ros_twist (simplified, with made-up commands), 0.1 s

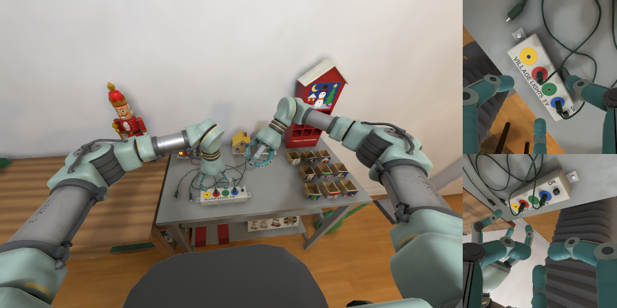R 515 -134 192, -33 58 -75, -88 -48 1, 24, tips 0 -20 133, 17 10 133, -18 10 133. L 497 9 118, -1 -1 -100, 100 0 -1, 72, tips 0 44 147, 38 -22 146, -38 -22 147. Base. Camera 110 -11 639, 72 -8 -69, -11 -99 0

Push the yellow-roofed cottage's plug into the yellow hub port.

right_twist: {linear: {x: 0.000, y: 0.000, z: 0.000}, angular: {x: 0.00, y: 0.00, z: 0.00}}
right_gripper: {position: 0.024}
right_thumb: {thumb_x: 0.000, thumb_y: 0.000, thumb_z: 0.000}
right_index: {index_x: 0.000, index_y: 0.000, index_z: 0.000}
right_middle: {middle_x: 0.000, middle_y: 0.000, middle_z: 0.000}
left_twist: {linear: {x: 0.000, y: 0.000, z: 0.005}, angular: {x: 0.00, y: 0.00, z: 0.00}}
left_gripper: {position: 0.073}
left_thumb: {thumb_x: 0.000, thumb_y: 0.000, thumb_z: 0.000}
left_index: {index_x: 0.000, index_y: 0.000, index_z: 0.000}
left_middle: {middle_x: 0.000, middle_y: 0.000, middle_z: 0.000}
cmd_vel: {linear: {x: 0.000, y: 0.000}, angular: {z: 0.00}}
